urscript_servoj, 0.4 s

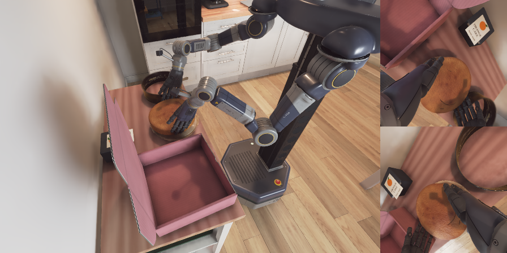R joints 53 61 -76 95 69 -70 119, 551 -126 132, 21 89 -42, 36 -47 -81, 33, tips 56 104 74, 27 146 93, 3 158 97, -18 149 93, -40 123 85. L joints -7 36 -16 91 23 -92 116, 551 -39 132, 22 -88 -42, -35 -47 81, 33, tips 56 -104 74, 27 -147 93, 4 -158 96, -18 -149 92, -40 -123 86. Torso joints 573. Base. Camera 641 588 694, -16 -66 -74, -96 28 -4
servoj([0.9327, 1.0598, -1.3299, 1.6508, 1.2119, -1.2250, 2.0708]) # right
rq_move(166) # right
set_thumb([0.056, 0.104, 0.074]) # right
set_index([0.027, 0.146, 0.093]) # right
set_middle([0.003, 0.158, 0.097]) # right
set_ring([-0.018, 0.149, 0.093]) # right
set_little([-0.040, 0.123, 0.085]) # right
servoj([-0.1152, 0.6214, -0.2787, 1.5861, 0.4033, -1.5987, 2.0285]) # left
rq_move(166) # left
set_thumb([0.056, -0.104, 0.074]) # left
set_index([0.027, -0.147, 0.093]) # left
set_middle([0.004, -0.158, 0.096]) # left
set_ring([-0.018, -0.149, 0.092]) # left
set_little([-0.040, -0.123, 0.086]) # left
set_torso([0.573])
set_base([0.000, 0.000, 0.0000])

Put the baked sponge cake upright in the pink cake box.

servoj([0.7788, 1.1975, -1.2171, 1.6552, 1.3043, -1.2979, 2.2006]) # right
rq_move(206) # right
set_index([0.027, 0.142, 0.098]) # right
set_middle([0.005, 0.147, 0.108]) # right
set_ring([-0.017, 0.142, 0.099]) # right
set_little([-0.040, 0.122, 0.086]) # right
servoj([-0.0760, 0.7461, -0.2274, 1.6485, 0.4884, -1.7641, 2.0513]) # left
rq_move(209) # left
set_thumb([0.056, -0.104, 0.075]) # left
set_index([0.027, -0.140, 0.100]) # left
set_middle([0.005, -0.148, 0.108]) # left
set_ring([-0.017, -0.141, 0.102]) # left
set_little([-0.040, -0.123, 0.083]) # left
set_base([0.000, 0.000, -0.0002])
